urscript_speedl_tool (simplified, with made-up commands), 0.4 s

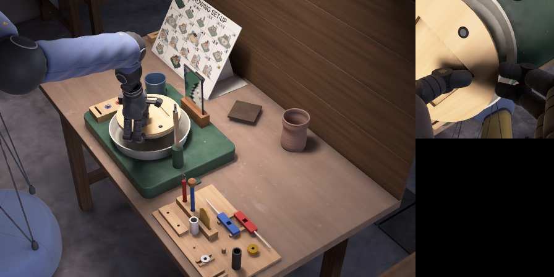R -216 1205 1436, 4 98 18, -21 18 -96, 31, tips 0 -28 159, 15 26 161, -15 25 160. Base. Camera 2106, 0 65 76, 100 0 0

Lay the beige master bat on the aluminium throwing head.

speedl(in_tool([0.006, 0.000, 0.002, -0.02, -0.02, -0.09]), a=5)
rq_move(228)
set_thumb([0.000, -0.035, 0.024])
set_index([0.000, 0.021, 0.008])
set_middle([0.000, 0.018, 0.006])
set_base([0.000, 0.000, 0.000])
